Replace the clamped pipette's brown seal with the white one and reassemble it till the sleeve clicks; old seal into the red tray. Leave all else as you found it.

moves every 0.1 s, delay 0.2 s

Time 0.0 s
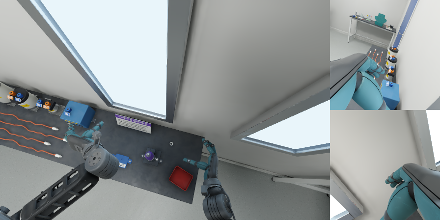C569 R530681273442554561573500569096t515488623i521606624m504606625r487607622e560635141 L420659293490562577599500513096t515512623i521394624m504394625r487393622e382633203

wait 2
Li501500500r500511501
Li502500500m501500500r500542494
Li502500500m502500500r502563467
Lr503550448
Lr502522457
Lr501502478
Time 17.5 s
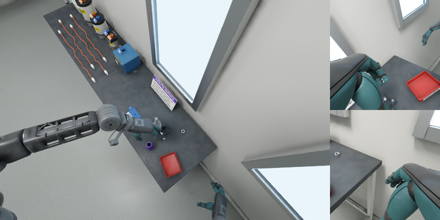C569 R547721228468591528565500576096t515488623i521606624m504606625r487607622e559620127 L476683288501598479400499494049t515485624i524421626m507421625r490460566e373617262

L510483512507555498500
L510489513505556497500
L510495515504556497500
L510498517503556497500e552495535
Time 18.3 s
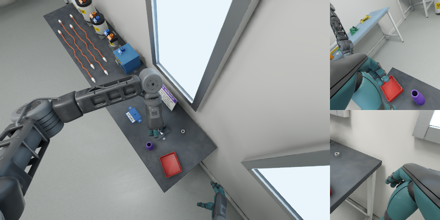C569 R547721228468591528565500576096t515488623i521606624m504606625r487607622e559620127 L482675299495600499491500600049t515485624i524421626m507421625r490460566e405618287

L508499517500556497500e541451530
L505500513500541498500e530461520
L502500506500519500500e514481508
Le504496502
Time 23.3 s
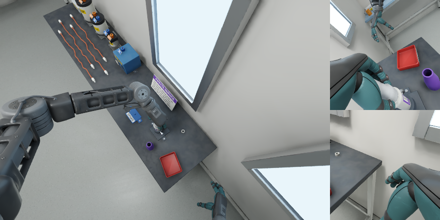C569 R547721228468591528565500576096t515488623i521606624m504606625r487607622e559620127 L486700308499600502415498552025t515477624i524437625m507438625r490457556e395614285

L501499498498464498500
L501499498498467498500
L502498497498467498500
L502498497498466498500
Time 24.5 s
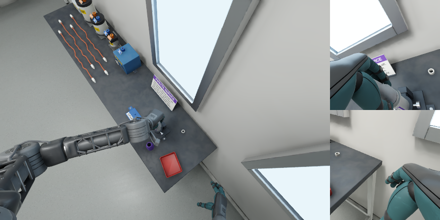C569 R547721228468591528565500576096t515488623i521606624m504606625r487607622e559620127 L486701308498600499462499408024t512476624i524437625m506437625r490457556e392636256

L502499498500441498500t510466487
L503499497500446498500t507475493i498513496m500512495
L503499497500467499500t502493499i499504499m500504499
L504500498501488499500t499502500i500499500m500499500
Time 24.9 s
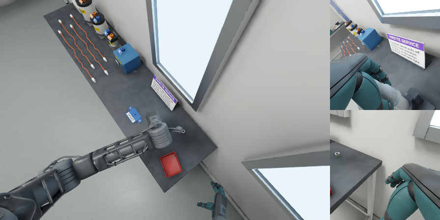C569 R547721228468591528565500576096t515488623i521606624m504606625r487607622e559620127 L485700308499600499545500411024t513476624i524437625m505437625r490457556e415648246

L503500498t500504500i500498500m500498500
Lt500505499i500495499m500495499
Lt501505500i500492499m501492499r500502505
Lt501501500m502493499r500501505
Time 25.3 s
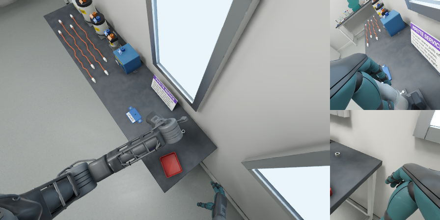C569 R546721228468591528565500576096t515488623i521606624m504606625r487607622e559620127 L486700307499600499569500427029t513478624i524433626m504434626r490457556e425650244

Lt502499501i500497500r500501505
Lm501500500r500501505
Li500501500r500501505
Lt500499500m500502500
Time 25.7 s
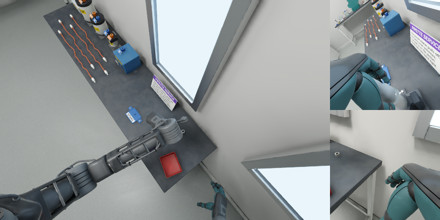C569 R547720228468591528565500576096t515488623i521606624m504606625r487607622e559620127 L486700307500600499569500427040t514481624i524426625m506425625r490459561e425650244

Lt500499500
hold
L500501499501505500500t500506500i500494500m500494500e492498504
L499500500501526500500
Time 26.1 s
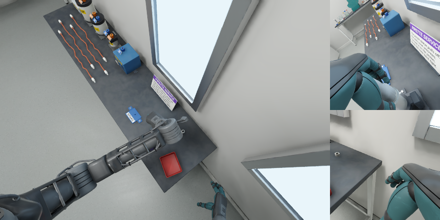C569 R547720228468591528565500576096t515488623i521606624m504606625r487607622e559620127 L486700307500600499569500427038t515479625i524427625m506427625r490460566e425650244

L497500501502548500500m500495500
L497500501502559501500e434479518
L499500500502561501500
L500499499501561500500
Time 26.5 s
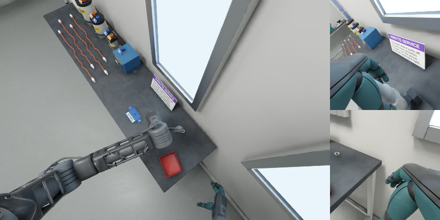C569 R547721228468591528565500576096t515488623i521606624m504606625r487607622e559620127 L486700308500600500527500404049t515485625i524421625m506421625r490460566e413648246

L501499498501560499500e453459533
L500499499501556499500
L500500499500552499500
L501500499500545499500
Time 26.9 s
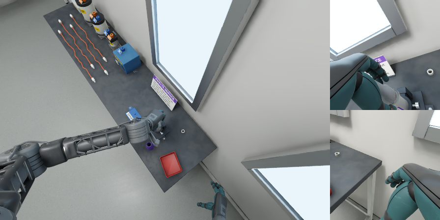C569 R547721228468591528565500576096t515488623i521606624m504606625r487607622e559620127 L486700308499600500435500424050t515485625i524421625m506421625r490460566e387630262

L500500500500538499500
L499500500501534500500
L499500500501533500500
L499501500500533501500
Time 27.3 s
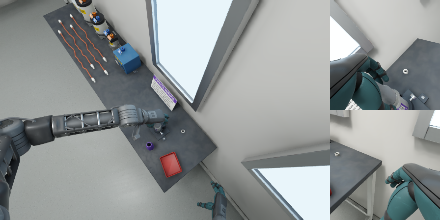C569 R547721228468591528565500576096t515488623i521606624m504606625r487607622e559620127 L486700307500600500405500467050t515485625i524421625m506421625r490460566e384619273

L500501501500533501500
L500500500500534500500
L500500499500537500500
L500501500501545500500
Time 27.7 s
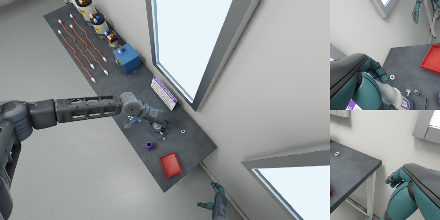C569 R547721228468591528565500576096t515488623i521606624m504606625r487607622e559620127 L485700308499600500401499515050t515485625i524421625m506421625r490460566e389611283

L500501500501553500500e539504517
L500501500500558500500
L499501500500560501500
L499502499501561501500e554497515
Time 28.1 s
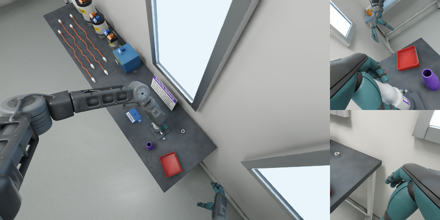C569 R547721228468591528565500576096t515488623i521606624m504606625r487607622e559620127 L485700308500600501434499575050t515485625i524421625m506421625r490460566e401613288

L499502500501561501500t500497500
L499502500501561501500t501492499i500503500m500503500r500500499
L499502500501561501500t500495500i500505500m500505500r500500501e541492507
L499502500501562501500i500505500m500505500r500500501
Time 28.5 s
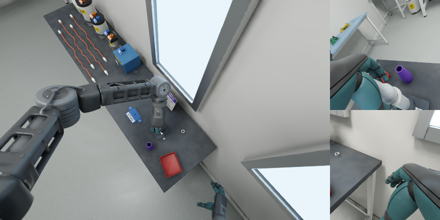C569 R547721228468591528565500576096t515488623i521606624m504606625r487607622e559620127 L485700308501600500517499599048t515484625i524421625m506421625r490460566e422612295

L500501501501556502500t500498500i500501500m500501500r500500501
L501501500501534502500t500492499i500503500m500503499r500500498
L501501499500512501500t501486497i499506499m500506498r500500497
Lt501485497i499507499m500507499r500500497
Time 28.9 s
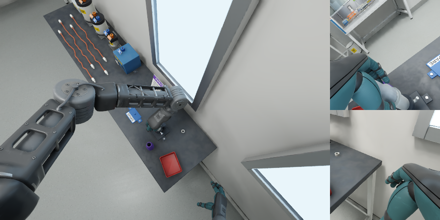C569 R547721228468591528565500576096t515488623i521606624m504606625r487607622e559620127 L484700308500600500584500555039t515479624i524426625m506426625r490460566e435608297

L501502499t501484497i499506499m500506499r500500497
Lt501485497r500500497
Lt501484496i500504499m500503499r500500497
Lr500500497
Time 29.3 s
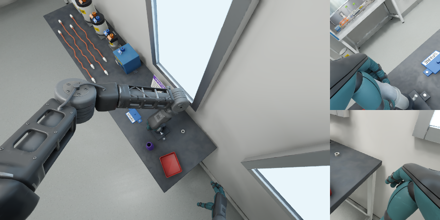C569 R547721228468591528565500576096t515488623i521606624m504606625r487607622e559620127 L485700308501600500586499552028t516475624i523432624m506433624r490460562e435607297

L500502498500495502500r500499497
L500501498500473501500r500499497e496504499
L501501498499451501500
L501501498498441501500r500499498
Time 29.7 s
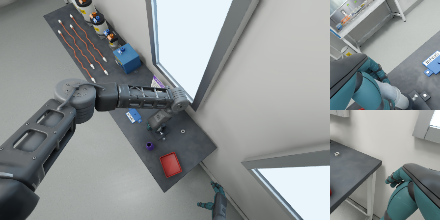C569 R547721228468591528565500576096t515488623i521606624m504606625r487607622e559620127 L485700308501600500582499557027t515475624i523433624m506433624r490459558e435608297

L501501499498439501500e468510494
L501501499498439501500r500499499
L501500499498439500500i499503500
L501500499497439499500e450504486
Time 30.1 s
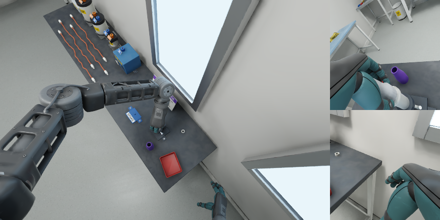C569 R547720228468591528565500576096t515488623i521606624m504606625r487607622e559620127 L485700308500600502499498600027t515475624i523433624m506433624r490458556e420612294

L501500499497439499500t503485496
L501500500497441499500t503484496
L502499500498445498500
L502499500498452498500e468493487
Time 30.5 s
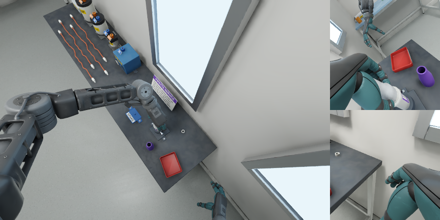C569 R547721228468591528565500576096t515488623i521606624m504606625r487607622e559620127 L485700308499600502429498570027t515475624i523433625m506433624r490457556e404613290

L501499499498459498500
L502499499498464498500e481505484
L502499499498465497500e483516476
L502499499498466497500m500502500
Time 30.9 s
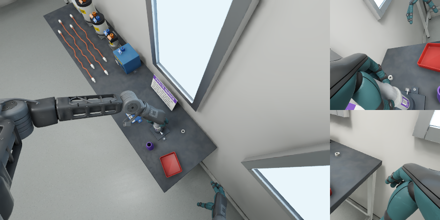C569 R547720228468591528565500576096t515488623i521606624m504606625r487607622e559620127 L485700308498600501401498510027t515475624i523433625m506433624r490457556e390610284

L502499499499467498500t504484496
L502499499499467498500
L502499499499461498500t505484496
L502499500499455498500
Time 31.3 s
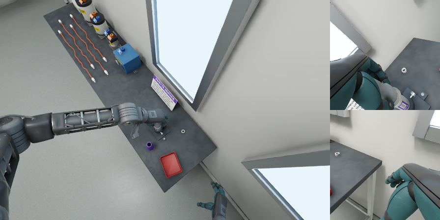C569 R547720228468591528565500576096t515488623i521606624m504606625r487607622e559620127 L485700308498600500410498456027t514475624i523433625m506433624r490457556e384620271

L501499501499449498500
L501499501499444498500e529539464
L500499501500440498500t505484496
L499500502500438499500i500503499m500504499e552535471
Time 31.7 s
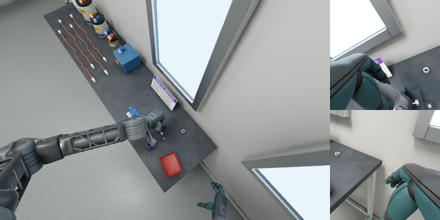C569 R547720228468591527565500576096t515488623i521606624m504606625r487607622e559620127 L485700307499600499452499412027t514475624i523433625m506433624r490457556e388631260

L499500502499438499500
L499501501499438499500t505485496e565523482
L499501500499447500500t503491498i500502499m500502499
L499501500500470500500t500498500i500501500m500501500
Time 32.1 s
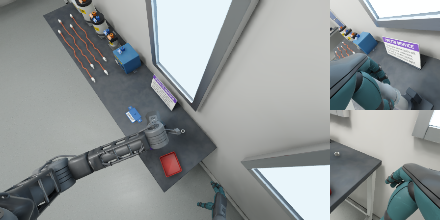C569 R547721228468591527565500576096t515488623i521606624m504606625r487607622e559620127 L486700308500600500548499412027t515475624i523433625m506433625r490457556e415648246

Lt500502500i500498500m500498500
Lt500504500i500496500m500496500
hold
Li500498500m500498500
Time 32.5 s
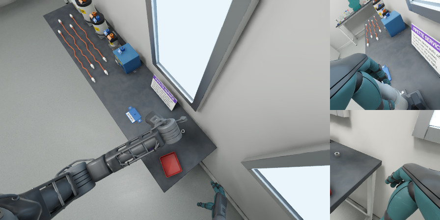C569 R547720228468591528565500576096t515488623i521606624m504606625r487607622e559620127 L486699308500600501569500428031t514477624i523432625m506431625r490457556e424650244

Lr500501502
Li500499501m500499500r500501505
Lr500503506
Li500499500r500502506
Li500499500r500501505
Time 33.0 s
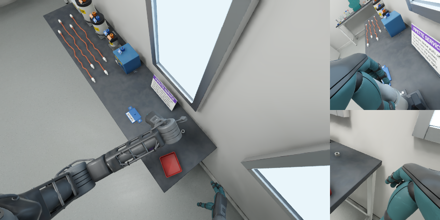C569 R547720228468591528565500576096t515488623i521606624m504606625r487607622e559620127 L485699308500600501569500428035t515479624i523429625m506428625r490458558e424650244

L499501499499509500500t500507500i500493500m500493500
L500501500500532501500
L499501500501552501500e442485514
L499500499501560501500r500500501
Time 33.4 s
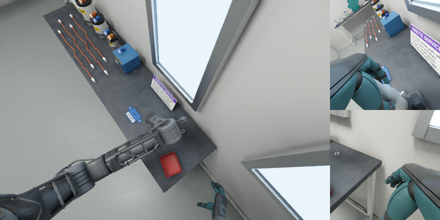C569 R547720228468591528565500576096t515488623i521606624m504606625r487607622e559620127 L486699308500600500561500421043t515482624i523424625m506424625r490460565e418649245

L501499498501562500500
L502500498501562500500e446463528
L501500498501560500500
L500500499501555500500
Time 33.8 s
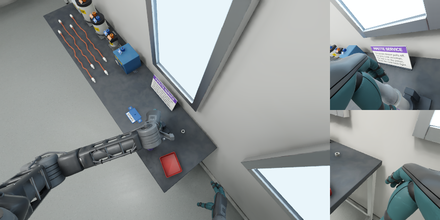C569 R547720228468591528565500576096t515488623i521606624m504606625r487607622e559620127 L486700308499600500478500402050t515486624i523421625m506421625r490460566e393637255

L501500499500551499500
L501500499500544499500
L500500500500537500500
L500501500500534500500
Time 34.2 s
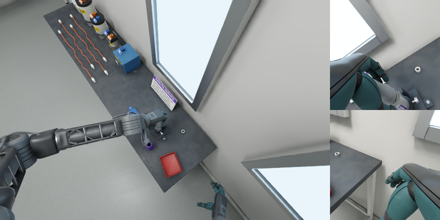C569 R547721228468591528565500576096t515488623i521606624m504606625r487607622e559620127 L486700307499600500420499440050t515486624i523421625m506421625r490460566e385625266

L500501500500533500500
L499501501501533500500e512481525
L499501500500533500500
L500500500500533500500
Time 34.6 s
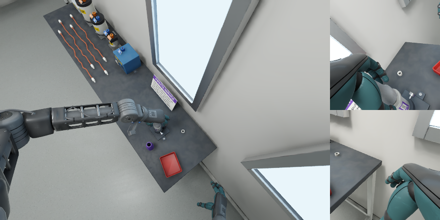C569 R547721228468591528565500576096t515488623i521606624m504606625r487607622e559620127 L485700308500600500400500493050t515486624i523421625m506421625r490460566e387612281

L500501499500539500500
L500501500500547501500
L500501500501554500500
L500501500501558500500e549501519
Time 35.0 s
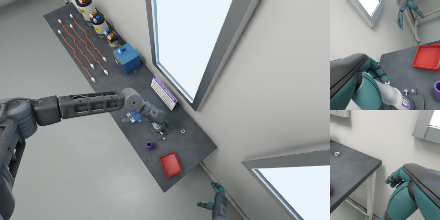C569 R547720228468591528565500576096t515488623i521606624m504606625r487607622e559620127 L485700308500600500408499538050t515486624i523421625m506421625r490460566e393611285

L499502500501561501500
L499502500501562501500
L499502499500561501500t501498500e551495511
L499502500500561502500t501493500i500503500m500502500r500500499
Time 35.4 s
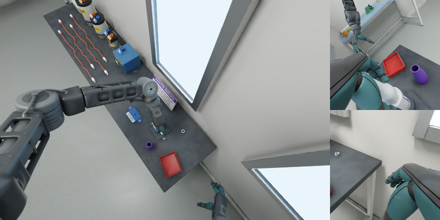C569 R547721228468591528565500576096t515488623i521606624m504606625r487607622e559620127 L485700308500600501466499594050t515486624i523421625m506421625r490460566e412612293

L499502500501561502500t500495500i500505500m500504500r500499500
L500502500501561501500t500496500e531490504
L500502500501552501500t500496500i500505500m500504500
L501501500501530501500i500505500m500504500
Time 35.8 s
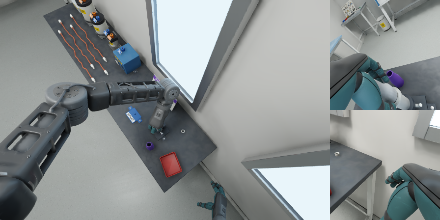C569 R547721228468591528565500576096t515488623i521606624m504606625r487607622e559620127 L484699308501600500552500585043t515481624i523424625m506422625r490460566e430610296

Lt500497500i500505500m500504500r500501500
Lt500502500i500505500m500504501
Li500505500m500504501
Li500505500m500504500
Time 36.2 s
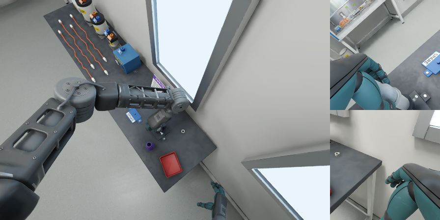C569 R547721228468591528565500576096t515488623i521606624m504606625r487607622e559620127 L484699308501600500586499551034t515479624i523431625m506428625r490460566e435607297

Li500505500m500506500
Li501500500m500505500
Li500499500m500505500
Lt500498500i500502500m500501500
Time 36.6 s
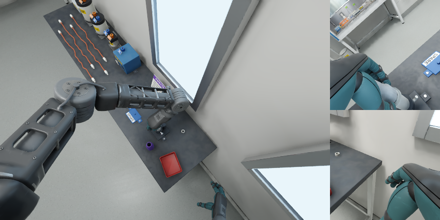C569 R547721228468591528565500576096t515488623i521606624m504606625r487607622e559620127 L484699308500600500586500551032t515481624i524435626m506433625r490460566e435607297

Lt500493499i499505499m500503498r500500499
Lt501487498i499508498m500505497r500500497
Lt501484496i499509497m500508496
Lm500507497r500500497
L502501499500491500500t501484497i499510498m500508498r500500497
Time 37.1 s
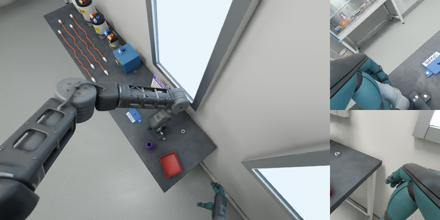C569 R547721228468591528565500576096t515488623i521606624m504606625r487607622e559620127 L484699308500600500586500551027t515478624i524436625m506436625r490460564e436607297

L502501499500468500500r500500497
L502501499500448500500t501485497r500500497e483510496
L502501500499440500500
L502501500499438500500i498509497m499508497r500499497
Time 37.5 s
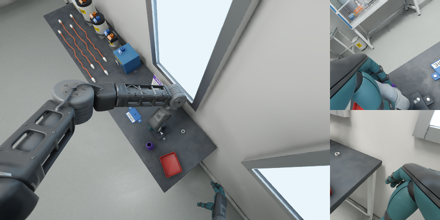C569 R547721228468591528565500576096t515488623i521606624m504606625r487607622e559620127 L484700308501600500567500574026t515477624i525437626m507436626r490460560e434608297

L502500501499438500500e457508492
L502500501499438500500
L502500502499438500500t503484497r500499499e449503486
L501499502499438499500
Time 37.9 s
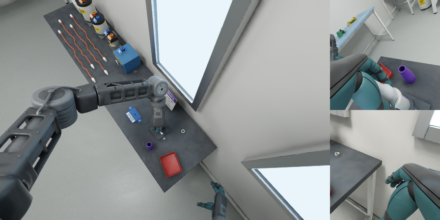C569 R547721228468591528565500576096t515488623i521606624m504606625r487607622e559620127 L485700307500600501484499599026t514477624i525437626m506436625r490459557e419612294

L501499502499441499500
L500499502498445498500t503484496r500499499e459496482
L500499501498452498500
L500499501499459499500
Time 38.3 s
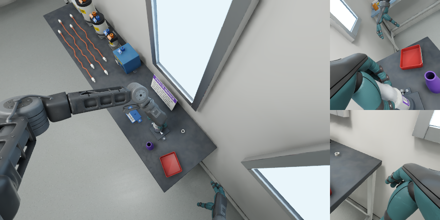C569 R547720228468591527565500576096t515488623i521606624m504606625r487607622e559620127 L485700308498600501415498552026t514478624i525437626m506436625r490458557e398613287

L500499500499463499500e480507481
L500498500499464498500
L499498499499466498500e486518475
L500498499499467498500t505484497r500499500
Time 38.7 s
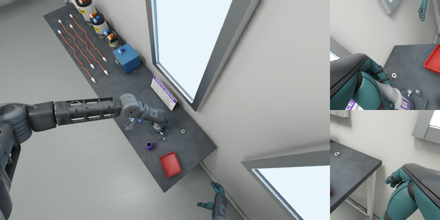C569 R547721228468591528565500576096t515488623i521606624m504606625r487607622e559620127 L485700308498600500400498495026t514477624i525437626m506436625r490457556e388612281

L500498499499466498500
L500498499499460498500
L499498500500454498500
L499498500500449498500e518536464
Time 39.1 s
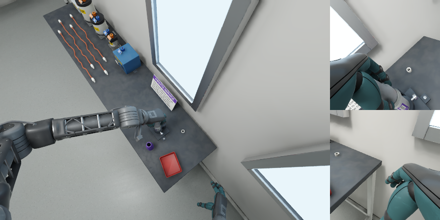C569 R547720228468591528565500576096t515488623i521606624m504606625r487607622e559620127 L485700308499600500415499447026t514477624i525437626m506436626r490457556e384621271

L499498500499443499500
L499499500499439498500t506485496i497510496
L499499499500438498500e553534472
L499499499500438499500
